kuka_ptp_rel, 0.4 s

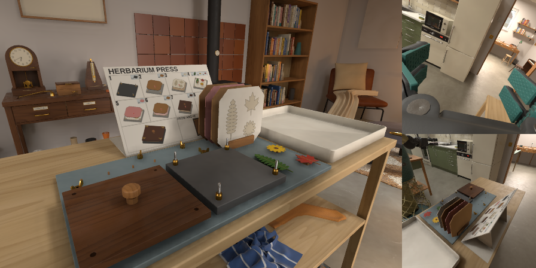R joints 143 33 48 134 94 -30 17, 506 145 1278, 3 100 -7, 100 -3 8, 112. Torso joints 640. Base. Camera 555 380 1140, 60 -72 -34, -77 -64 1

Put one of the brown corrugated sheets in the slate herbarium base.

PTP_REL {A1 -5.65, A2 4.78, A3 -1.56, A4 0.17, A5 -3.69, A6 -5.99, A7 2.66}
GRIP(71.9)
